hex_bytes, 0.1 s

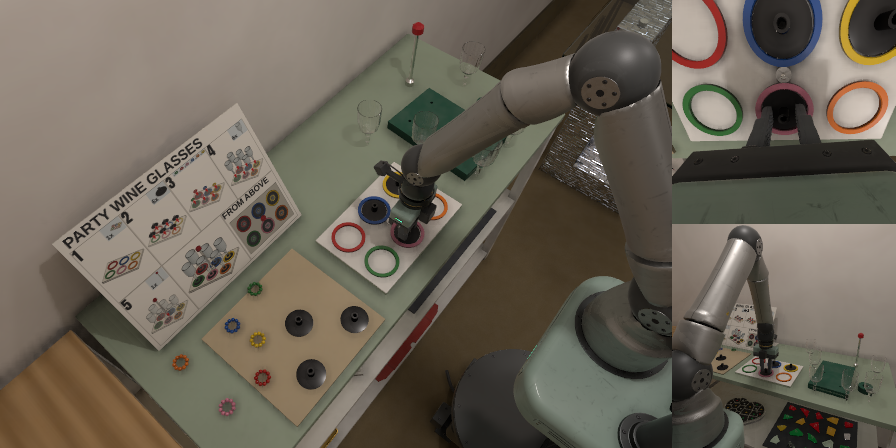R 153 944 572, 0 100 0, 59 0 81, 28. Camera 976, -1 85 53, 100 1 0

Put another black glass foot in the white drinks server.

7FE7D17668008007E3B01
